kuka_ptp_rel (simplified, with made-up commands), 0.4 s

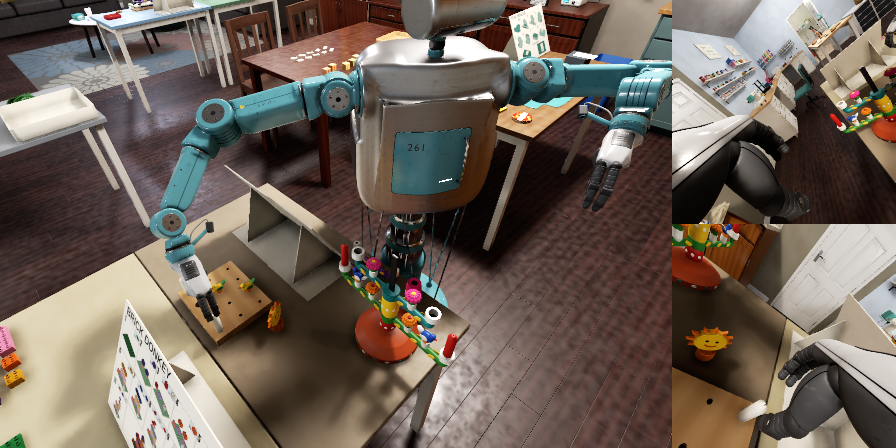R joints 14 84 -37 68 137 -42 -72, 390 -596 881, -1 1 -100, 91 42 0, 51, tips 15 14 125, 21 80 125, 4 80 125. L joints 53 88 -33 137 85 -50 18, 402 252 1145, 21 -15 -97, -79 56 -26, 59, tips 15 -10 125, 22 -84 126, 4 -84 126. Torso joints 350. Base. Camera 959 -301 1628, -74 4 -67, 8 100 -3

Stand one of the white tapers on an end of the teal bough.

R: PTP_REL {A1 0.49, A2 -3.14, A3 0.34, A4 -3.42, A5 -1.26, A6 -0.87, A7 -1.78}
R: GRIP(51.0)
L: PTP_REL {A1 0.02, A2 -0.09, A3 0.01, A4 0.01, A5 -0.07, A6 -0.10, A7 0.07}
L: GRIP(59.7)
